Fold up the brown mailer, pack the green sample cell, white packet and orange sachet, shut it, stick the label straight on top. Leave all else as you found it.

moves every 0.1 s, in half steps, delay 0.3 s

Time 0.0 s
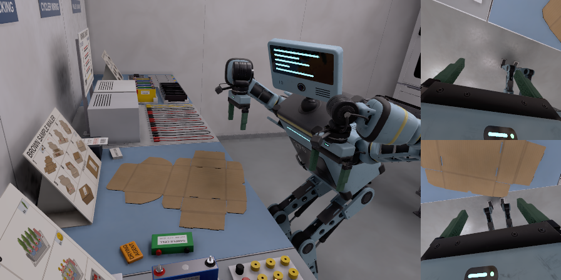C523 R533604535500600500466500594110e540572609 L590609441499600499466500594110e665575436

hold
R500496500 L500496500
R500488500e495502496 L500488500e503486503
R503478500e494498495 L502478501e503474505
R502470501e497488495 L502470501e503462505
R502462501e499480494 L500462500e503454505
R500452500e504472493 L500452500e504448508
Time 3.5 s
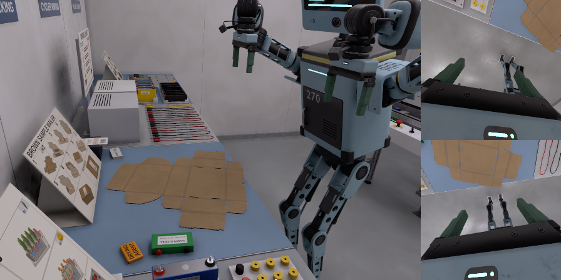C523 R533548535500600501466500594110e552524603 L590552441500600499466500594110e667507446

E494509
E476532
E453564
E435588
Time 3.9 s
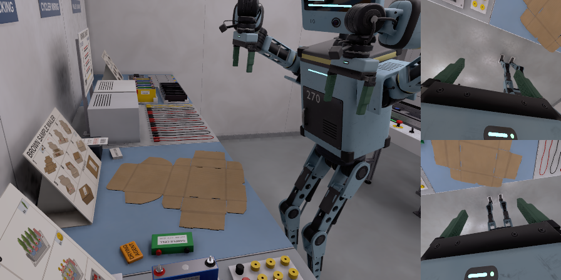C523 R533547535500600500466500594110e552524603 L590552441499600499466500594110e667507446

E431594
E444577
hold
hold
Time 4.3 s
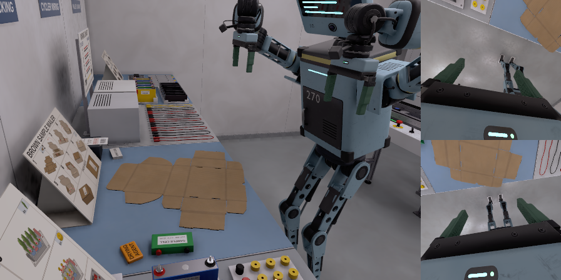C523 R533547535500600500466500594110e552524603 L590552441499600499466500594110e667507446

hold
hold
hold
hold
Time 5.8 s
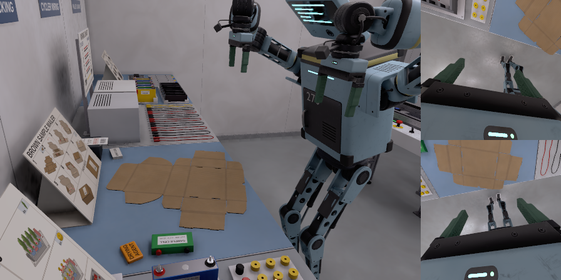C523 R528547532500600500471500596110e551524599 L579552434499600499472501596110e658507436

B527535468
B528536467
B529537466
B529536466
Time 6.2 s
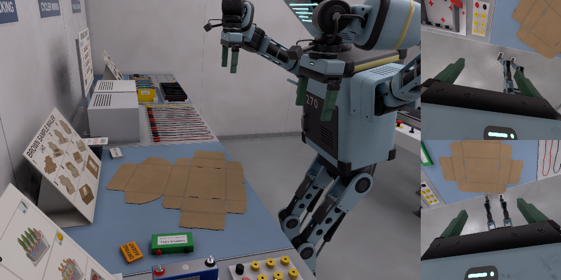C523 R519547526500600500480500598110e548524591 L562552424499600499480501598110e641507421

B529536467
B528534468
B526533470
B524530472
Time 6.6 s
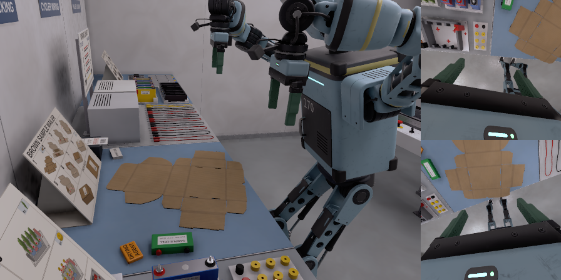C523 R507547521500600500490500599110e543524583 L540552415499600499490500600110e618507404

B521527475
B518524478
B515521482
B513516485
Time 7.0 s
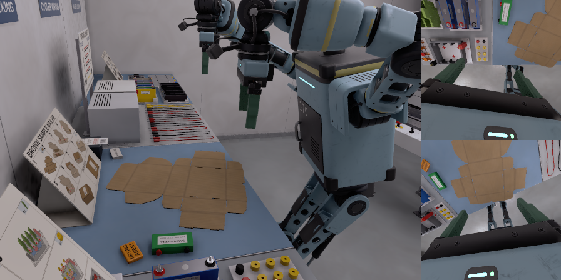C523 R497547517500600501499499600110e538524575 L520552408499600500499500600110e596507390

B509512489
B505507493
hold
L504498502500500500500
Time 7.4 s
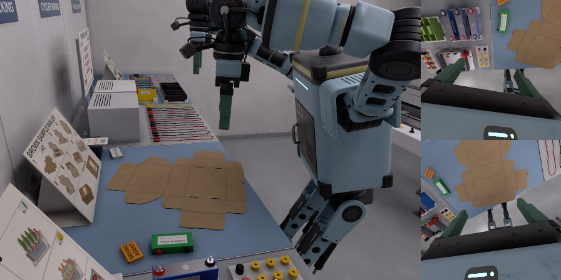C523 R491547515500600501504499600110e535524571 L508552405499600500504500600110e582507383

hold
hold
hold
hold
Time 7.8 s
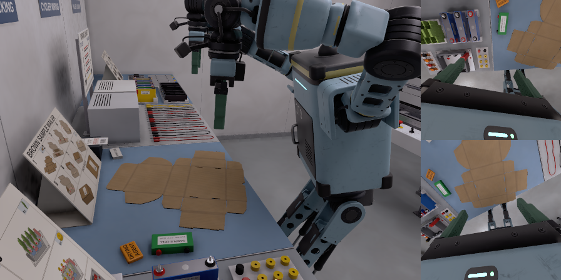C523 R490547515500600500505500600110e534524570 L507552406499600500505500600110e579507381

L502500498
L504502494500498500500
L507504486500494500500
L511508477500490500500
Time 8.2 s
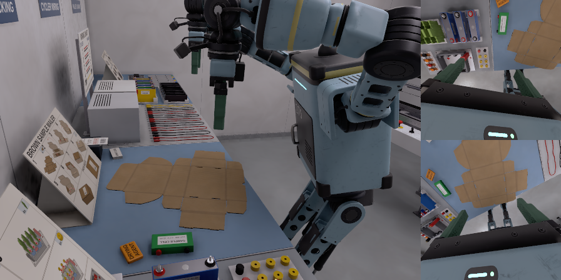C523 R490547515500600501505499600110e534524570 L506552406499600500505500600110e579507381

L514512469500488500500e521508487
L516516465502488500500e525510485
L520520463502486500500e527518479
L524526459502482500500e531522476
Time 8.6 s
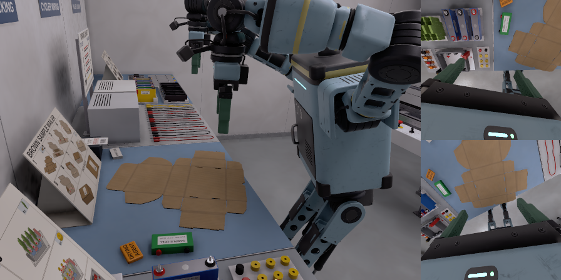C523 R490547515500600500505500600110e534524570 L508553402499600500500500600110e581508380

L526532457502480500500e533528474
L528540457504480500500e533534472
L528544461506482498500e533538472
L530552466506482498500e531544472
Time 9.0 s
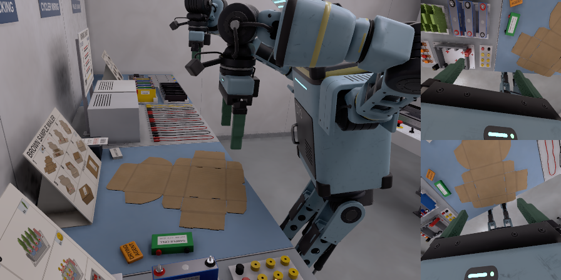C523 R490547515500600500505500600110e534524570 L513558393499600502487498599110e587512375

L531560472508480496500e529546474
L527564481508482496500e525552475
L524570491508484496500e521560475
L520576503510486495500e515564477
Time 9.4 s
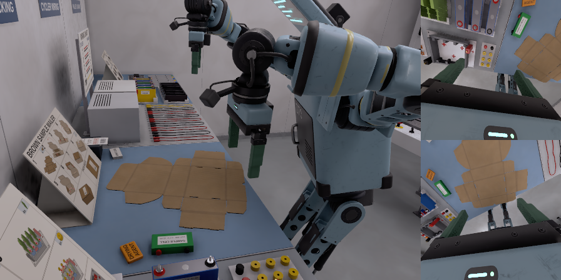C523 R490547515500600500505500600110e534524570 L519568385499600506473494596110e594520369

L517578515512490493500e507564482
L511578527510492493500e499568484
L506578542510494493500e491572486
L501572554510498495500e486570491
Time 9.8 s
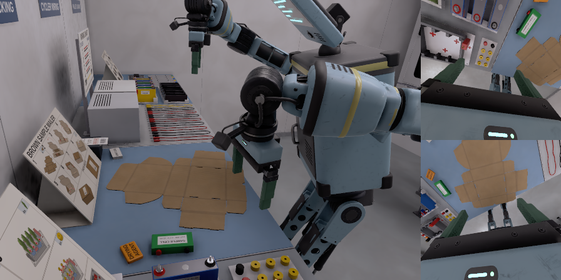C523 R490547515500600500505500600110e534524570 L524584383501599514462488592110e599533364

L497570564510502495500e474570495
L494564574508506496500
L490554583504508498500
L493550589504510498500e448552511
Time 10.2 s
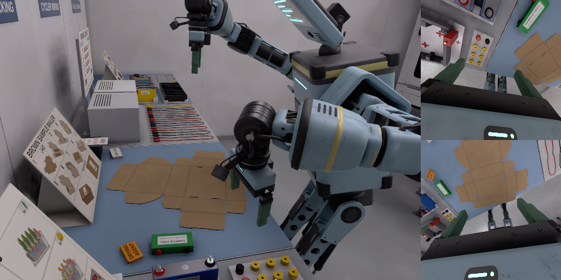C523 R490547515500600500505500600110e534523570 L526601393505597522458482589110e597548361

L491540591502514498500e445542513
L491530591500516500500e441532517
L495526590498516502500e439526521
L498522586496516502500e439518523
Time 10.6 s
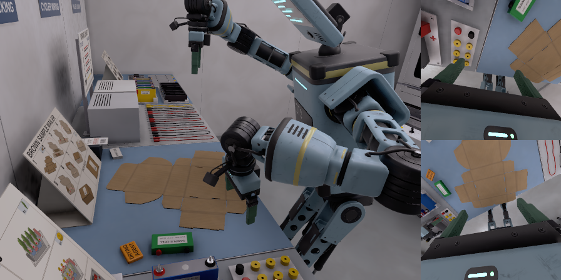C523 R490547515500600501505499600110e534524570 L524612411509596525464480591110e588561362

L500516582494518504500e437508525
L500510574492518506500e439500527
L504508568492516506500e443496527
L505506560490516507500e445490529
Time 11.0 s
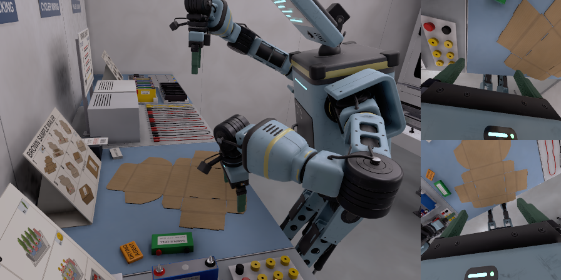C523 R490547515500600501505499600110e534524570 L523618430512597522475482595110e574567366

L507504552490516507500e449486529
L506502544490516507500e455480526
L508502536488514509500e459478526
L508500530488512509500e463478524
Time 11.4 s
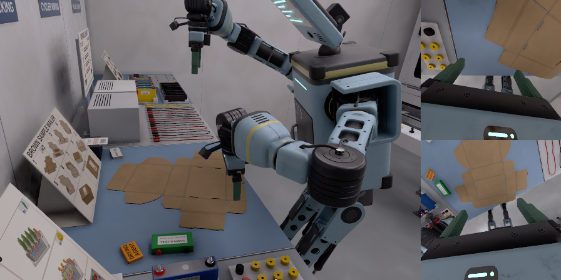C523 R490547515500600501505499600110e534524570 L524620444509599513489488599110e562566372

L505500524490510507500e469478522
L505500518492510506500e475478519
L503498514492508506500e479478517
L505502510492506504500e481484515
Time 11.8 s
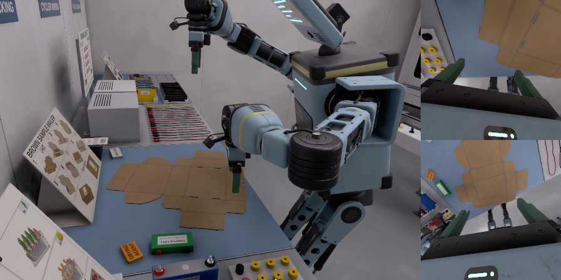C523 R490547515500600501505499600110e534524570 L526620451505600504499496600110e552562378

L502500506494504504500e487486513
L502500504496504502500
L502500502496502502500
hold
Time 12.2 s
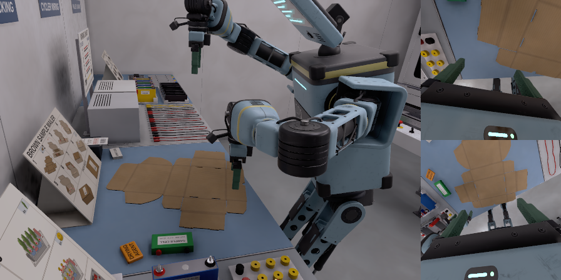C523 R490547515500600501505499600110e534524570 L526620454501600498504502600110e547557382

hold
hold
R513524515500500500491e502502538 L500502500500502500486
R528550533500500500478e504500572 L500504500500502500472
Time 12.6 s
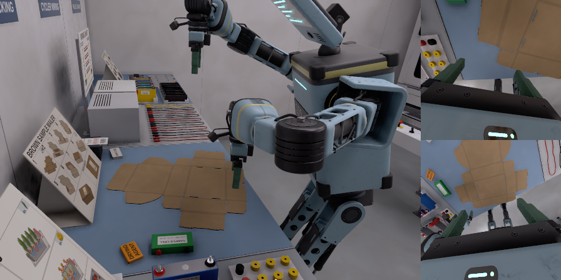C523 R490547515500600500505500600110e534524570 L527621454500600496505504600110e546556384

R538570546e511500592 L500506502500500500500
R543580552500500500487e511514592 L500506502500500500473
R547584552502500500500e510526586 L500504500
R547586550502500498487e510536578 L500506500500500500485
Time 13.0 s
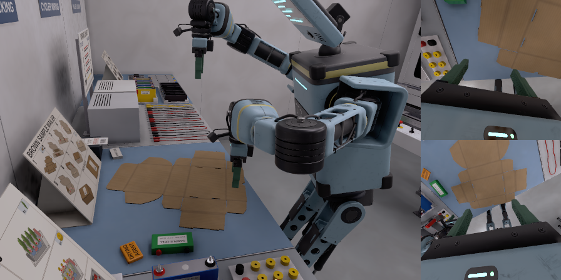C523 R494554520500600501505499600088e534524578 L527621454500600496506504600087e546556384

R545586552e510544572 L500508500
R545582554500502500487e516542571 L500506500500500500486
R545584554 L500508500
R547582552502500498487 L500506500500500500485
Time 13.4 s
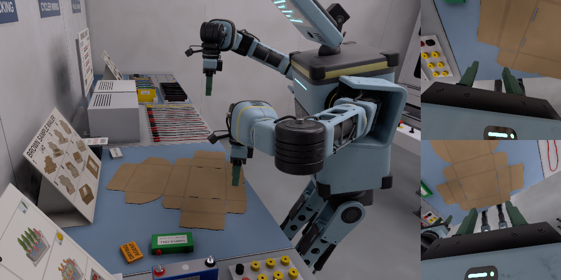C523 R504573531500600502505498600062e537529597 L527622454500600496506504600053e546557384

R545582552 L500506500
R545584552502500500487 L500508500500500500485
R545584552 L500508500
R545584552500500500487e535538552 L500512500500500500489e500498502
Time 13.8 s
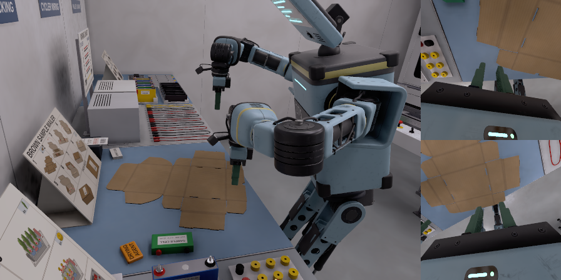C523 R514591542500600502505498600036e541538611 L527624454500600496506504600025e546558384

R547584552502500498500e537536548 L500520500
R545584552502502498489e538540546 L500528500
R540590546e536546540 L500544500
R534596538e530546529 L500558500
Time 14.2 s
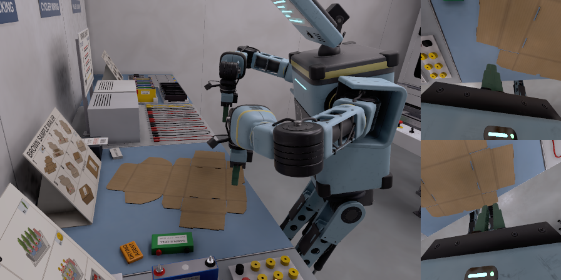C523 R524609554500600503505497600011e547548624 L527626454500600496506504600000e546559384

R521600525 L500564500
R509600514 L500560500
R502588506 L500550500
R502568502502498502500 L500538502
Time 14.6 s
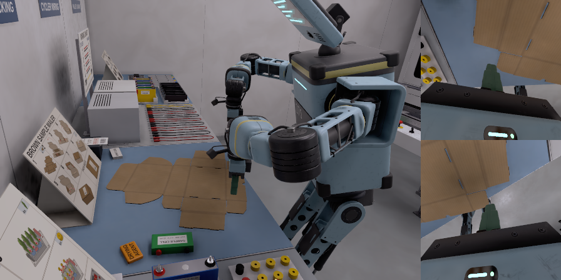C523 R532629563501600503506496600000e555557632 L527637454500600496506504600000e545562385

R500536500 L500522500
R500512500500500500500
L500500500
hold
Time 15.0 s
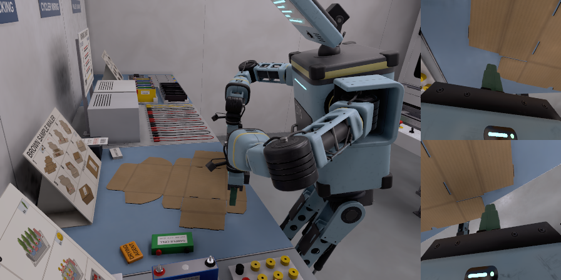C523 R533646564500600504505496600000e555567631 L527646454500600496506504600000e544568386

hold
hold
R510530499 L510530503
R518558501 L520560505
R514558501 L516560505e497528510
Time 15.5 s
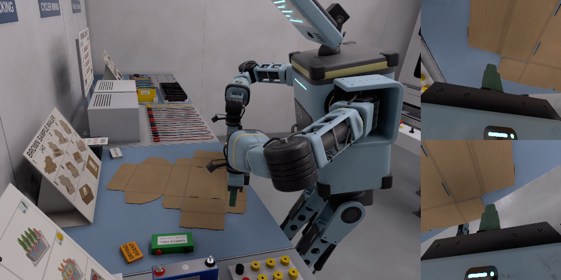C523 R533647564500600504506496600000e555567631 L527647454500600496506504600000e544569387

R504538498 L504538504e496514508
R500526498 L500526504e498510506
R500522498 L502522502e498510504
L500512502
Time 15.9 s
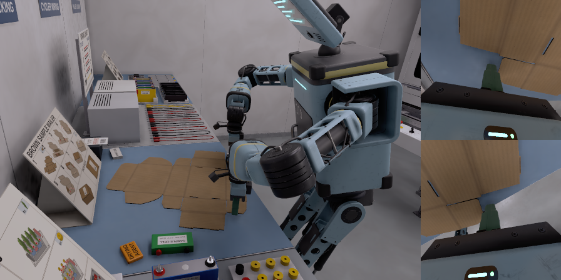C523 R535656564500600504506496600000e555572630 L529657455500600496506504600000e544574388

R502506500
hold
hold
R502508492 L500510508
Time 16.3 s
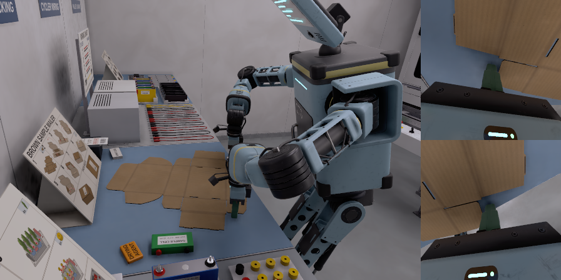C523 R535659563500600504506496600000e555574629 L529659455500600496506504600000e543575390

R501512484 L503512516502500500500
R501512478 L503512524
R501510472 L504512530
R501508472 L501510526
R499504478 L501506522
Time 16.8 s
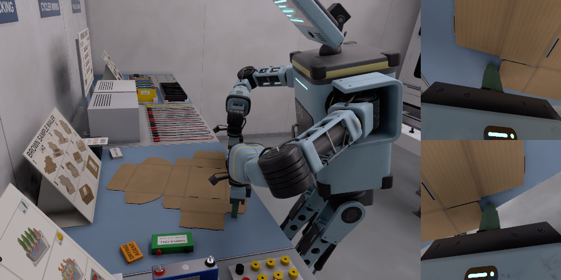C523 R535659563500600506506494600000e554574628 L529659456500600495506505600000e543575390

R499496486e494494496 L501496516
R499486488 L501486516
R499474486 L499474516
R499464480 L501464518
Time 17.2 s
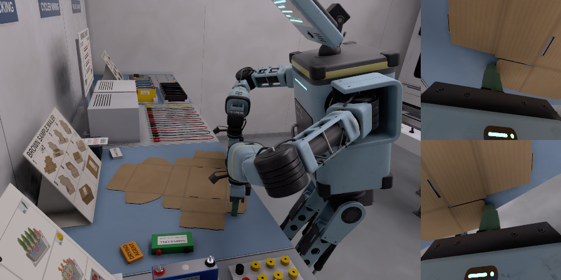C523 R535659560501600506506494600000e552575626 L530659458500600494506506600000e541576392

R499460476 L501460524
R498460470 L501460528
R498460462 L502460538
R498464452 L502462546e477484525
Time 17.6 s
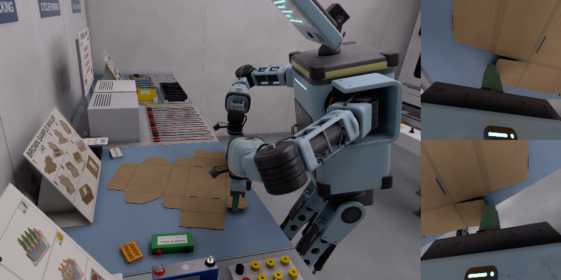C523 R535654560500600506506494600000e551572627 L530654459500600495506505600000e541574392

R497472444488500501500 L505472556510500499500e479490525
R497482438482500501500 L505480562516500499500e485500521
R495492438480500503500 L503490562520500499500e489510517
R495494438480500503500 L503494562522502499500e491512514
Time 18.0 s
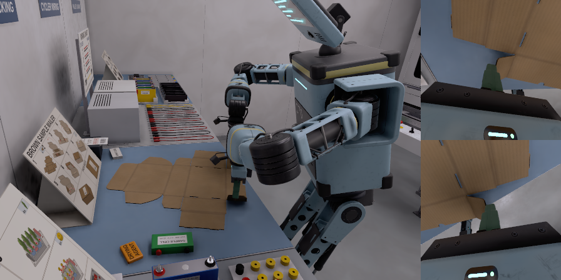C523 R535644553500600505506495600000e548569624 L530645466500600495506505600000e538570395

R497506438478498501500 L505508562522500499500e495520516
R495518440478500501500 L505518560522500499500e497526516
R495532448478500501500 L505532552522500499500e503534510
R498544460478500501500 L504544542522500499500e508538504
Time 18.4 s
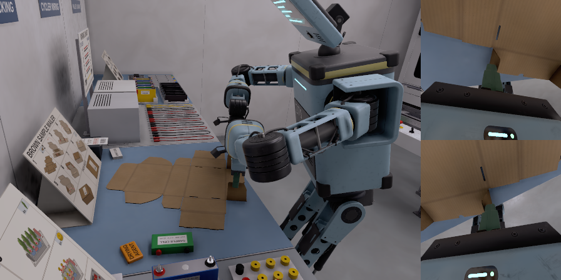C523 R534643539499600491506509599000e545570619 L531643479501600510506490599000e535572400

R499546474480500503500 L501544528520500499500
R499544484482500503500 L501544518518500499500
R500538492486500501500 L500540508514500499500
R500532496490500501500 L500530504510500499500
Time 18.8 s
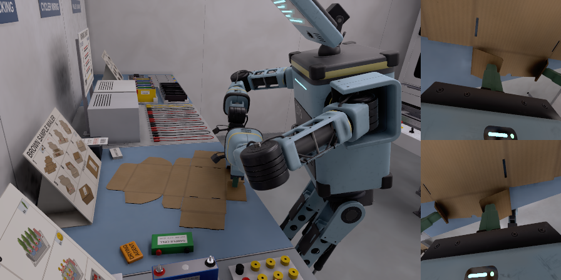C523 R533650529499597475506525597000e545577617 L532650490502597525506475597000e535579402

R500520498 L500520500
R500510502500500500500 L500508498
R501486514506500498500 L497484484494500500500
R500454530514500497500 L494452468486500501500
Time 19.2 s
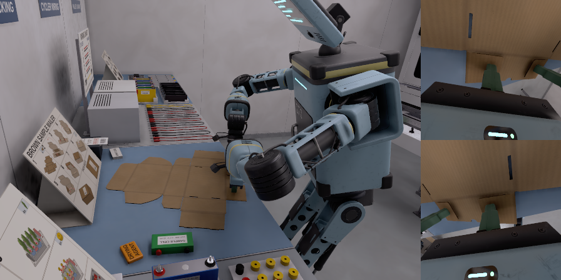C523 R533657527497594466505534594000e548583618 L532657491502594534506466594000e538584401

R494420542518500499500 L488420457482500501500
R491408551520500499500e493426518 L483410451480500501500e491428482
R471420560522500499500 L463422444478500501500
R445440565522500497500 L439440441478500499500
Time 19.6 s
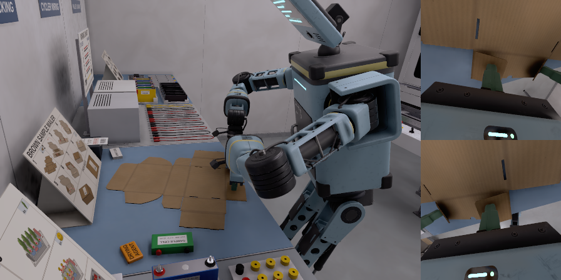C523 R533650532498596472506528596000e548580620 L531650487501596529506471596000e538581399

R425464566520500497500 L417466442480500499500
R413484565516500499500 L405486445482500499500
R409494565514500499500 L403496447484500499500
R407496563514500499500 L401496451484500501500
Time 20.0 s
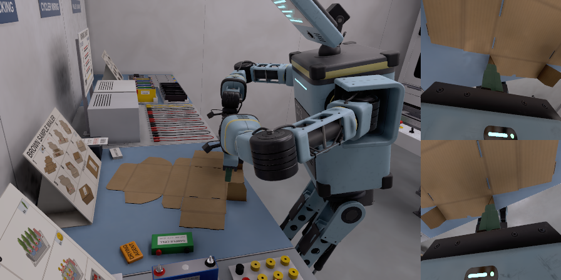C523 R524635544499599487506513599000e548566624 L521635475501599514506486599000e537568395

R407500561516500499500 L401502453486500501500e483486525
R407510557514500499500 L404512457488500501500
R414534542510500499500 L410536469490500503500
R423560528 L425562484494500500500
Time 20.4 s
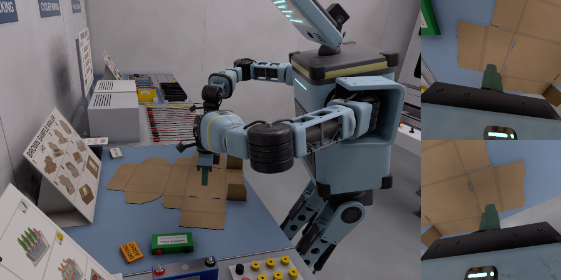C523 R504634558500600497506503600000e547563623 L499634464501600503506497600000e535565397

R439564515 L440566495
R456554508502500502500 L456554500
R478532501 L478532501
hold
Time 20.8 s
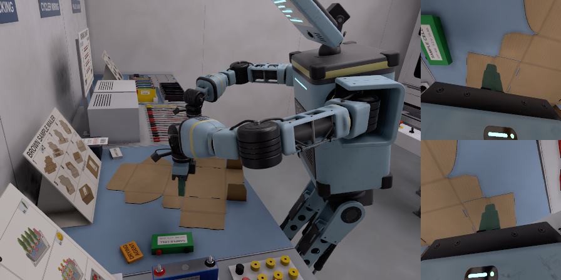C523 R487642567501600503506497600000e542565616 L481643458501600497506503600000e531567405

hold
hold
hold
hold
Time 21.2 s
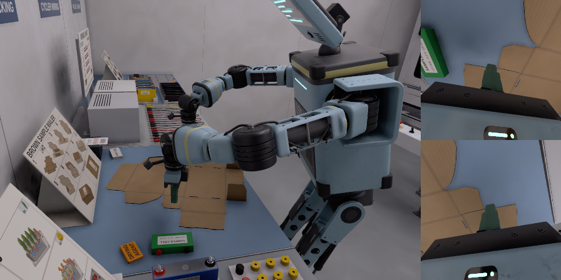C523 R482648567500600504506496600000e539569611 L476648458500600497506503600000e529571410

R498534500 L496534500
R498564500 L494564500
R500566498 L496566500e495530522
R498542494 L496542504
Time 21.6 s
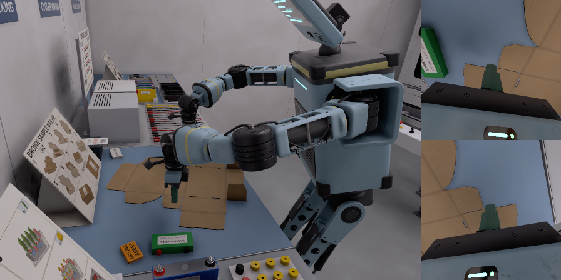C523 R482648567500600504506496600000e539569611 L476648458499600497506503600000e529571410

R499524490 L501524510500500500500
R499510484e493500486 L505516518
R499510478 L505516524
R499510474 L506516530
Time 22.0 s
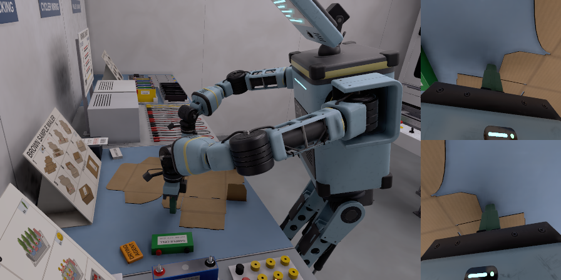C523 R482660566500600504506496600000e539576608 L475659458499600496505504600000e529576414

R499506476 L506514532
R499502478 L506510532
R499494486 L505502528
R499484490 L503490522
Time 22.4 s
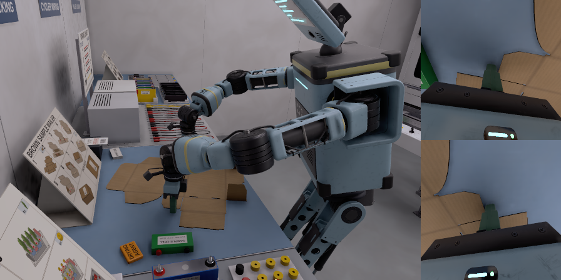C523 R482660564500600505506495600000e538575605 L475659459499600494504506600000e528577416

R497472490 L503478522
R499462482 L503464520
R501458474 L503460524
R500458470 L503460528504502500500
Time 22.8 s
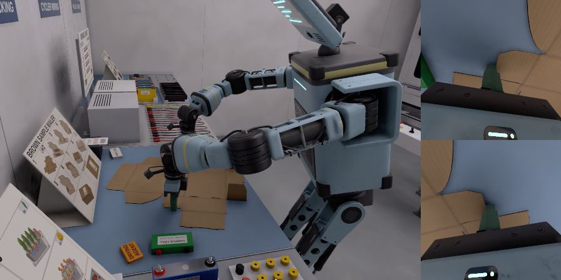C523 R482658564501600506506494600000e537575606 L475658461500600495505505600000e528577416

R498462460 L504460538
R498466452 L504464548
R497472442490498501500 L505472558510502499500e491486518
R497482438484498501500 L505482564516502499500
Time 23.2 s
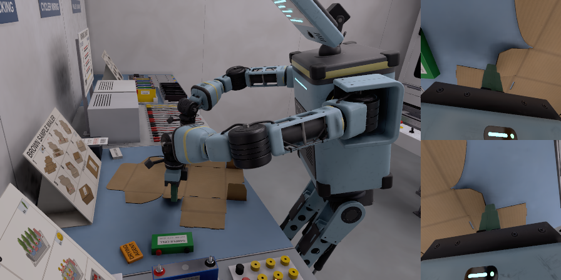C523 R482649561500600506506494600000e537570606 L476649464500600495505505600000e527573416

R497492438480500501500 L505492564520500497500
R495494438478500501500 L505494564522500499500
R497506438478500501500 L505508562522500499500
R497520440478500501500 L505520560522500499500
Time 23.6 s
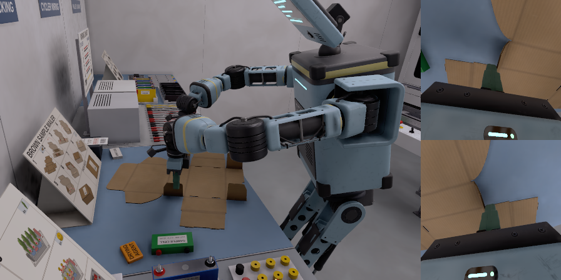C523 R481644549500600499506501600000e535568602 L476644475500600502506498600000e525570419

R497534448478500501500 L505534552522500499500
R498544460480500503500 L504542540522500497500
R499546474482500503500 L503546526520500497500e506532506
R499544482482500501500 L503544518518500499500
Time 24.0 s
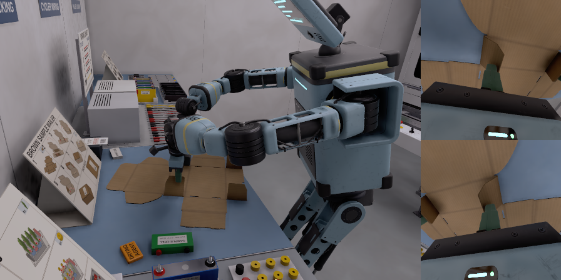C523 R480646536499598482506518598000e534572599 L477646488501598518506482598000e525574423

R499538490486500501500 L501540510514500499500
R500532496490500501500 L500532504510500499500
R500522500 L500520502
R500508504 L502512498
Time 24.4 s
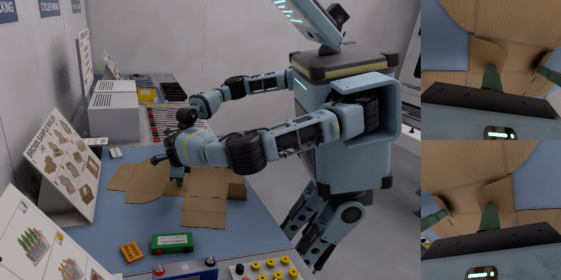C523 R480655531498595469505531595000e536580598 L478655494502595531505469595000e527581424

R503484516508500500500 L501486484492500498500
R506452532514500497500 L502454468484500499500
R508416546518500499500 L502420452480500503500
R519404553520500499517e502426540 L507406444480500503517e496430458
